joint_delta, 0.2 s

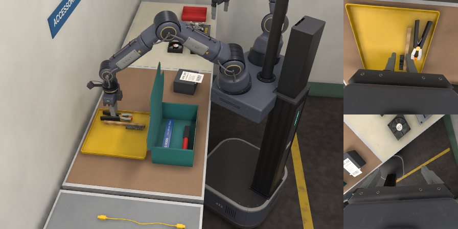R joints -5 11 4 110 -23 64 20, 390 -215 290, 0 0 -100, 0 -100 0, 110. L joints 39 41 -11 73 -8 52 -12, 416 585 115, 0 0 -100, 50 -86 0, 26. Torso joints 588. Base. Camera -561 1370 1199, 47 -58 -67, -78 -63 0

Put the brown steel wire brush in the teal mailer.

L478521493506501475542500 B500500500
